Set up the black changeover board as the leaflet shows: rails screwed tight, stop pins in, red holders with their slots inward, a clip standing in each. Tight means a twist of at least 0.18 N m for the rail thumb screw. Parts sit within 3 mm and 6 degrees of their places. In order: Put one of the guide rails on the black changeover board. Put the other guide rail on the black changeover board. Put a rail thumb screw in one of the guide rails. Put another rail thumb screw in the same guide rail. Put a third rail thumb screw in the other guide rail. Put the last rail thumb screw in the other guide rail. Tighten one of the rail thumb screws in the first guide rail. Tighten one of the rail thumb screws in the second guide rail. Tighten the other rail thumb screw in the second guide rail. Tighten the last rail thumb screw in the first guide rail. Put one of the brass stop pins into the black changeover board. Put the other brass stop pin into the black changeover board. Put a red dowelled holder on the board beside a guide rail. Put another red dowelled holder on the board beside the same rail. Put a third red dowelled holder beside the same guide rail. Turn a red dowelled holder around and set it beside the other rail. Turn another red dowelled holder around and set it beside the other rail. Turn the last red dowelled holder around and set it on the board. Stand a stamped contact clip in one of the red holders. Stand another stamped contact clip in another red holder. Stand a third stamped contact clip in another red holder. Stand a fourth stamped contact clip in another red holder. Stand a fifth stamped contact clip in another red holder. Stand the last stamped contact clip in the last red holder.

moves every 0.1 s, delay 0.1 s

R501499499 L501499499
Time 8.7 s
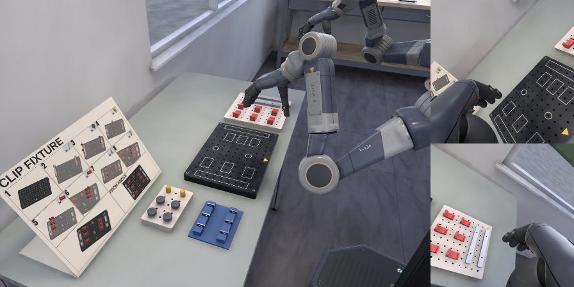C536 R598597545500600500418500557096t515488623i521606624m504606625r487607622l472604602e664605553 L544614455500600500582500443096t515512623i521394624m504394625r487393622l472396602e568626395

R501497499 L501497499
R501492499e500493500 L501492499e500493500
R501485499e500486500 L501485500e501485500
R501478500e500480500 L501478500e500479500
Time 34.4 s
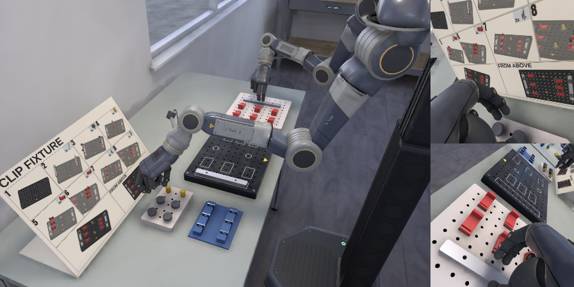C536 R559666570501600500465500406029t515525624i524569625m507569626r490540566l478539560e617624544 L462659417500600500591500541033t515477624i524429625m507429625r490460566l479461560e563624416

R501505500
R501511500
R501513499
R501512499
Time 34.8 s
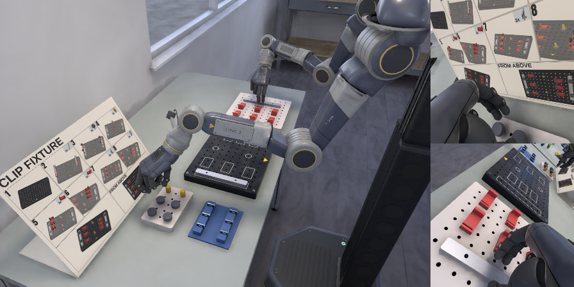C536 R559668570501600500465500406029t515525624i524569625m507569626r490540566l478539560e617624544 L462659417500600500591500541033t515477624i524429625m507429625r490460566l479461560e563624416

R501507500
hold
hold
Rt500504500i500497500m500495500
Rt500505500i500496500
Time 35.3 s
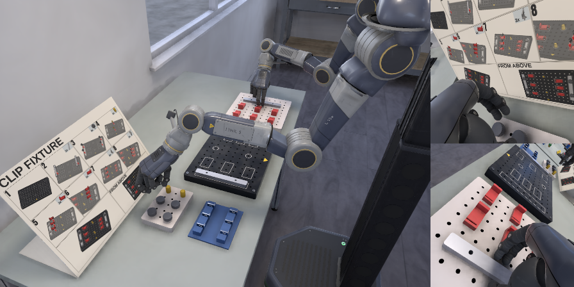C536 R559672570501600500465500406029t515525624i524569625m507569626r490540566l478539560e617625543 L462659417500600500591500541033t515477624i524429625m507429625r490460566l479461560e563624416

Ri500496500m500494500
R501500499t500504500i500496500m500494500
Rt500504500i500496500m500494500
Rt500499500i500496500m500499499
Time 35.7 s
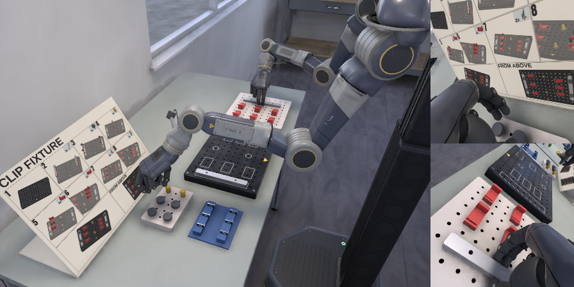C536 R559672570500600500465500406019t515529624i524564625m507562626r490540566l478539560e618625543 L462659417500600500591500541033t515477624i524429625m507429625r490460566l479461560e563624416

Ri500495500
Rt500503499i499500500m500497499
Rt501510498i499498499m499494499r500500499l501501499
Rt501516496i499494498m499491498r500500497l501500497
Rt502519495i499492497m499490496
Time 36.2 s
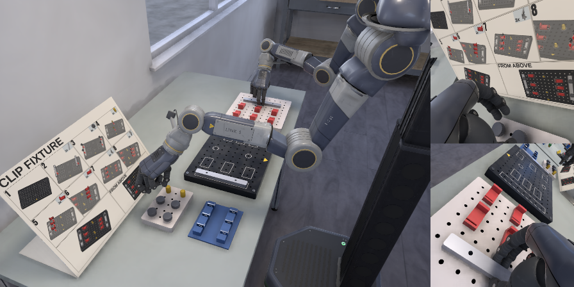C536 R559672570501600500465500406016t515530624i524562625m506561626r490540565l479539559e618625543 L462659417500600500591500541033t515477624i524429625m507429625r490460566l479461560e563624416

R501498500r500500497l501500497
R501494500m500490495r500500497l501500497
R501487499
R500477497r500500497l500500498
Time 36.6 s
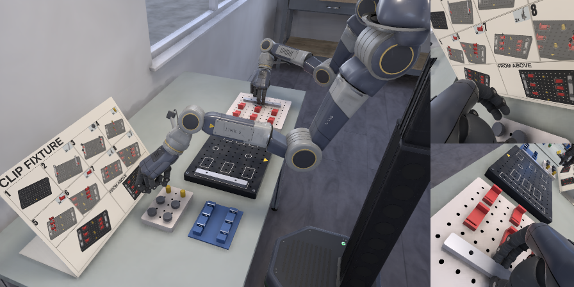C536 R559671570500600500465500406015t515531624i524561625m506561626r490540562l479539556e618625543 L462659417500600500591500541033t515477624i524429625m507429625r490460566l479461560e563624416

R498472493r500500497l500500498
R492476479
R487484463t500518494r500501498l500501498
R484492454
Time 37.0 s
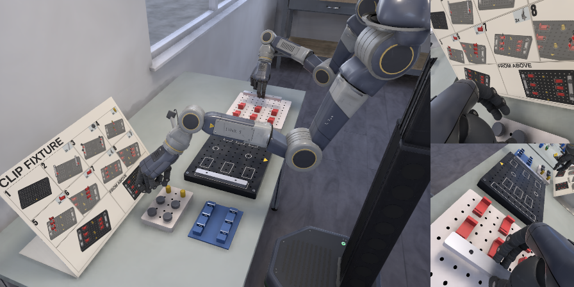C536 R556660564500600500465500406015t515531625i524561625m507560625r490540559l479539553e617626540 L462659417500600500591500541033t515477624i524429625m507429625r490460566l479461560e563624416

R483497453
R483499453r500501499l500501499
R483500453
R483500453
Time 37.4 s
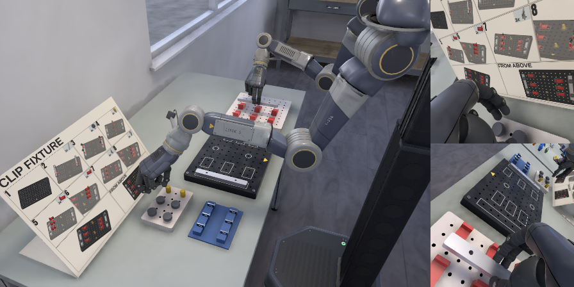C536 R549659545501600500465501406015t515531624i524561625m507560625r490541557l479540552e617628534 L462659417500600500591500541033t515477624i524429625m507429625r490460566l479461560e563624416

R483499453i499493498r499501499l500501499
R483499454
R484501455
R487508462
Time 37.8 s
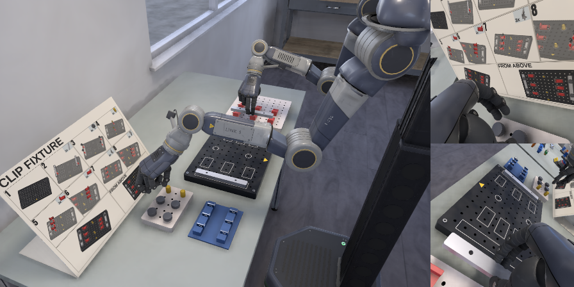C536 R541659524501600500465501406015t515531624i524561625m507560625r490542556l478542551e616629530 L462659417500600500591500541033t515477624i524429625m507429625r490460566l479461560e563624416

R490516473
R495518486
R500514496
R502507500
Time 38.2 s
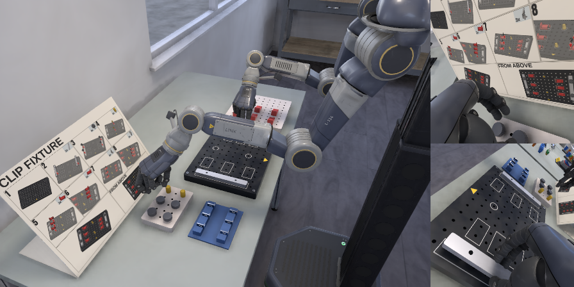C536 R536666512501600500465501406015t515531624i524561625m507561625r490542556l478542551e616629527 L462659417500600500591500541033t515477624i524429625m507429625r490460566l479461560e563624416

hold
hold
R501499500
hold
R501501499
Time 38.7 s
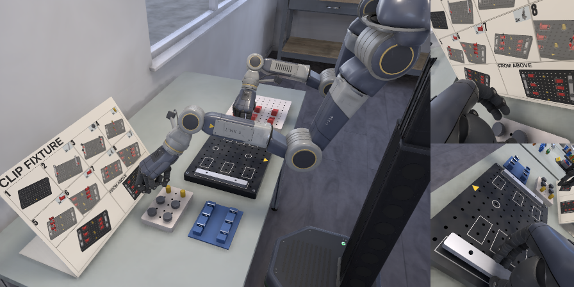C536 R536667512500600500465500406015t515531624i524561625m507561625r490542556l478542551e616629527 L462659417500600500591500541033t515477624i524429625m507429625r490460566l479461560e563624416

R502502498501500500500
R502503499m499489495r500501500
R501503500
R501504500
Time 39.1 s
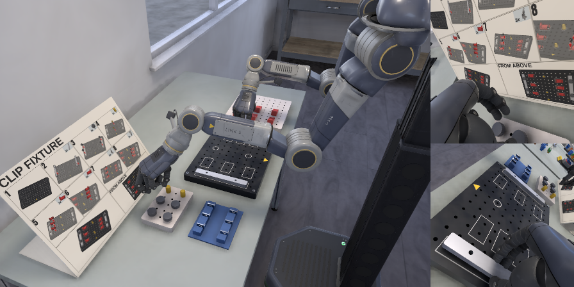C536 R536668511501600501465501406015t515531624i524561625m507560625r490543556l478542551e616629527 L462659417500600500591500541033t515477624i524429625m507429625r490460566l479461560e563624416

R501505500
R501506500
R501506500
R501503500
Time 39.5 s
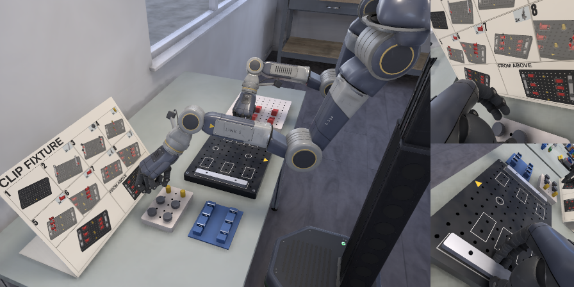C536 R536671511501600501465501406015t515531624i524561625m507560625r490543556l478542551e616629526 L462659417500600500591500541033t515477624i524429625m507429625r490460566l479461560e563624416

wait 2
R501502500t501513496i499496499m499492497
Rt500505499i500499500m500497499
Rt500499500i500501500m500501500
Rt500498500i500502500m500502500
Rt500497500i500504500m500504500
Rt500496500i500504500m500504500
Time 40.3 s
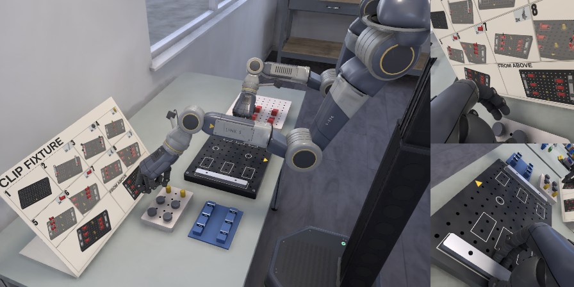C536 R536671511500600501465501406018t515529624i524562625m507562625r490543556l478542551e617629526 L462659417500600500591500541033t515477624i524429625m507429625r490460566l479461560e563624416

hold
Ri500503500m500503500
R502501500t500496500
R502495500i500503500 L502503500
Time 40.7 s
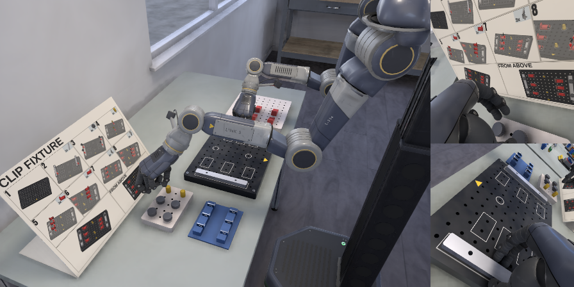C536 R536671511500600501465501406024t515527624i524565625m507565625r490543556l478542551e617629526 L462659417500600500591500541033t515477624i524429625m507429625r490460566l479461560e563624416

R501486500 L503508499
R501472501t500501500i500500501m500501500r500499502l500499503 L505515498
R502462502t500502500r500498506 L506520497
R506460510500503500500t500503500i500499500r500499505l501498506 L505520498
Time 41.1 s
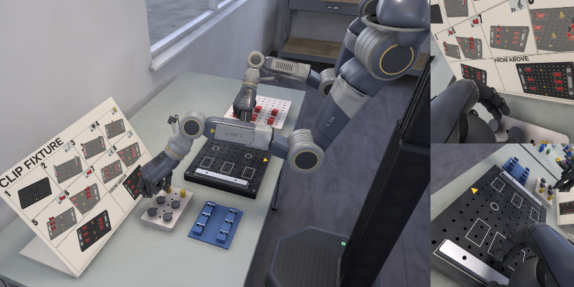C536 R536660511500600501465501406027t515525624i524567626m507567625r490542559l478541553e615629527 L463665416500600500591500541033t515477624i524429625m507429625r490460566l479461560e565626416

R512463521500507500500r500499503l500499504 L503517499
R519477533500511500500r500500502l500500503 L501513500
R525493542499514500500r500500502l500500502 L501510500t500496500i500504500m500504500
R528500547499516499500r500500502 Lt500495500
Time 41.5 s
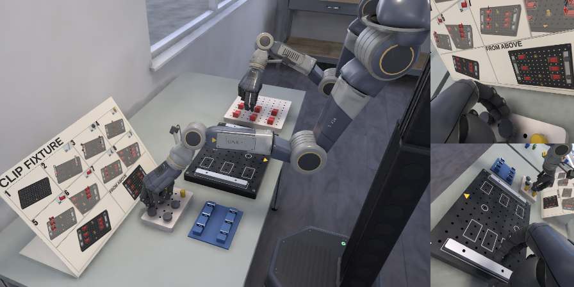C536 R542650522500600501453501412025t515527624i524566625m507567625r490541562l478540557e617629528 L464671416500600500591500541033t515477624i524429625m507429625r490460566l479461560e566626416

R528500547500516499500r500500502 L502501500i500505500m500505500
R527500547500516500500r500500502l501500501 Lt500496500i500505500m500505500
R526501546500515500500 Lt500496500i500505500m500505500
R523503541501514499500 Lt500496500i500505500m500505500
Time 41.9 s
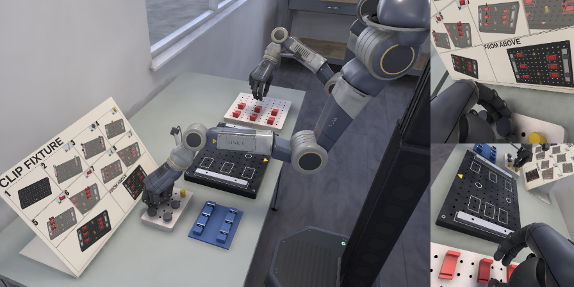C536 R554650544500600500433499426025t515527624i524566625m507567625r490541565l478540559e624631525 L464672416500600500591500541023t515473624i524435625m507435625r490460566l479461560e566626416

R520506534501512499500r500499501l500499501 Lt500499500i500501500m499500500
R512511520500507500500 Lt501490498i499503499m499503499r500500499l500500499
R505513507 Lt501482495i499506498m499506497r500500497l501500497
R501509501 Lt502477493i499509497m500509496
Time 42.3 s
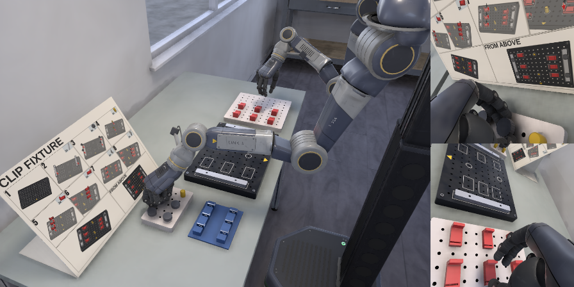C536 R561654556500600499423500437025t515527624i524566625m507567625r490540566l478539560e626631524 L464672416500600500591500541020t515472625i524437625m506437625r490460566l478461559e566626416

Lt502479493i499510497m500509496r500500497l501499497
Lt502479493i498511496m500511496r500500497l501500497
hold
L500499500r500500497l500500498
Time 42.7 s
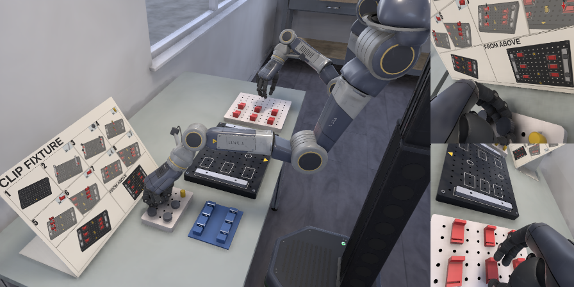C536 R561655556500600500423500436025t515527624i524566625m507567625r490540566l478539560e627631524 L464672416500600500591500541018t515470624i524438625m506437625r490460561l479461555e566626416

L500494500r500500497l500500498
L501487500
L501478500r500499497l500499498
L501471501
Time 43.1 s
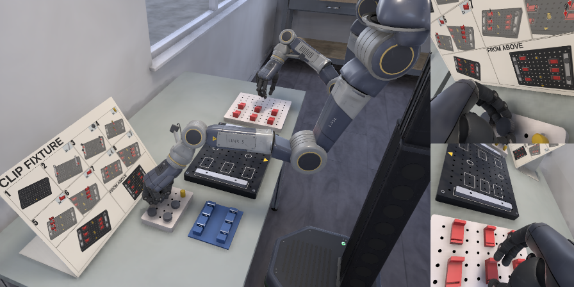C536 R561655556500600500423500436025t515527624i524566625m507567625r490540566l478539560e627631524 L464667416500600500591500541018t515470624i524438625m506437625r490460558l479460553e566626416

L505463504500502500500
L511460510500506500500
L522473523500511500500t501479493r499499499l500499499
L532489533500516500500
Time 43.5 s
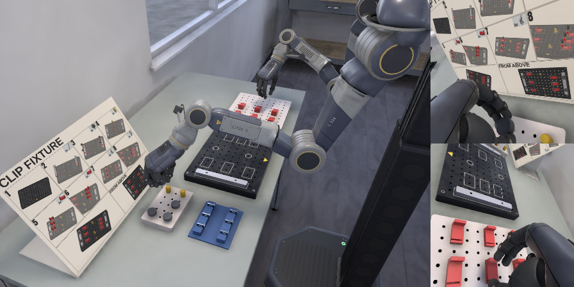C536 R561655556500600500423500436025t515527624i524566625m507567625r490540566l478539560e627631524 L467653420499600500594501535018t515470624i524438625m506437625r490459557l479459552e566626416

L536498538500519500500
L536499539500520500500r500498499
L536500538500520499500
L536500538500520499500
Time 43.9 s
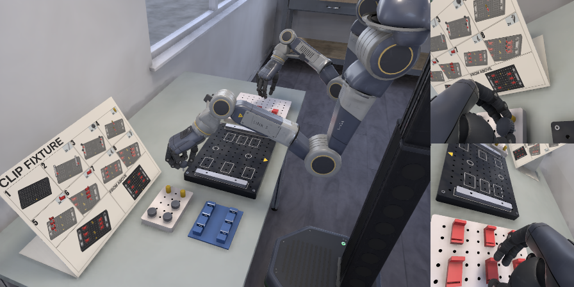C536 R561655556500600500423500436025t515527624i524566625m507567625r490540566l478539560e627631524 L483652437499600500600501507018t515470624i524438625m506437625r490457556l478458551e577630417

L536500538500519500500
L536500538500519500500
L536500537500519500500
L536500537501519500500
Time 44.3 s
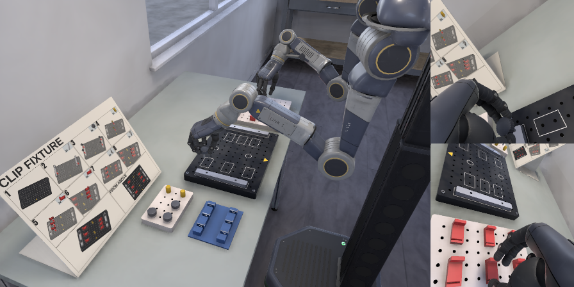C536 R561655556500600500423500436025t515527624i524566625m507567625r490540566l478539560e627631524 L498652454499600499597501477018t515470624i524438625m506437625r490457556l478458551e587632416

L536500537501519499500
L536500538500520499500
L535499538500520500500
L536500537501519500500
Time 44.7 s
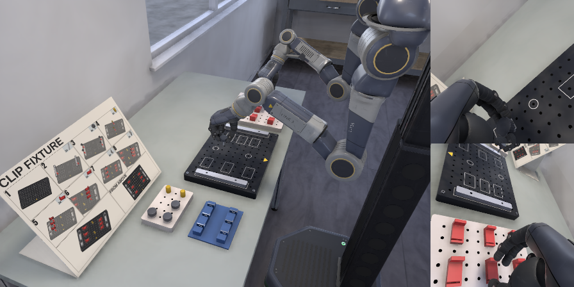C536 R561655556500600500423500436025t515527624i524566625m507567625r490540566l478539560e627631524 L514652471499600500586500449018t515470624i524438625m506437625r490457556l478458551e593632415

L536500537501519500500
L536499538500519500500
L535499537500519500500
L535500537501519500500
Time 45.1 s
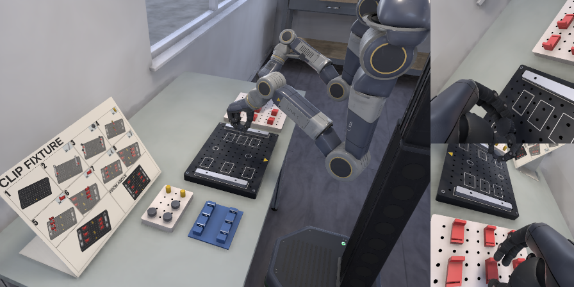C536 R561655556500600500423500436025t515527624i524566625m507567625r490540566l478539560e627631524 L530652488499600500568500426018t515470624i524438625m506437625r490457556l478458551e594632415

L535500537501519500500
L534501535500518499500
L527510527500514500500
L518519518501510500500
